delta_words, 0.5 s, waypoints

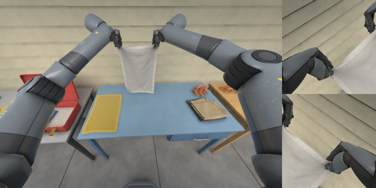R 94 199 710, -17 91 37, -24 -41 88, 0, tips 15 37 124, 24 50 125, 6 50 126, -13 48 121. L -147 194 696, 14 90 40, -15 42 -89, 0, tips 17 -38 124, 24 -54 125, 6 -52 127, -13 -47 121. Base. Head 0 43. Camera 1622, 0 68 73, 100 0 0

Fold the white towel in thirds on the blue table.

R down 1 away 2t506531486i498481491m500490495r500501500 L left 1 down 1 away 2 tipaway 0t504470486i498519491m500512493r500499500 B500500500
